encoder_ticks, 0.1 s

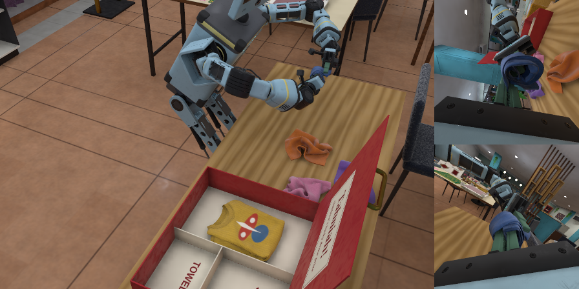R joints 143 43 -133 103 -136 -47 6, 519 -62 1067, 2 100 0, 72 -2 70, 4. L joints 126 34 -106 98 36 22 146, 552 -48 1078, 14 -99 0, 0 0 -100, 3. Torso joints 383. Base. Camera 785 -1650 2056, -32 67 -67, 90 43 0
3680,2532,539,3214,499,1519,2116,4,3479,2432,847,3164,2461,2304,3707,3,383,0,0,2048

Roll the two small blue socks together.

3681,2532,538,3214,502,1517,2198,0,3491,2425,823,3157,2471,2317,3747,0,383,0,0,2048
